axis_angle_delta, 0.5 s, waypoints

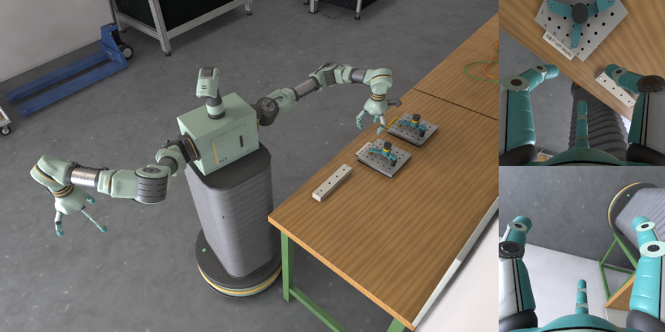R 163 -587 351, 0 0 -100, 0 100 0, 142, tips 0 -82 147, 71 41 147, -71 41 147. L 296 606 219, 0 1 -100, 99 -12 0, 75, tips 0 46 147, 39 -23 146, -40 -22 147. Base. Camera 1069 -431 1264, -62 32 -72, 54 84 -8

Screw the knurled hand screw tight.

right position: 0.1 0.0 0.0
left position: -1.0 -1.7 0.0; rotation: -0.91 0.39 0.11 0.7; gripper: 7.5; thumb: 0.0 -0.1 0.0; index: 0.0 -0.1 0.0; middle: 0.0 0.0 0.0
base: 0.0 0.0 0.0
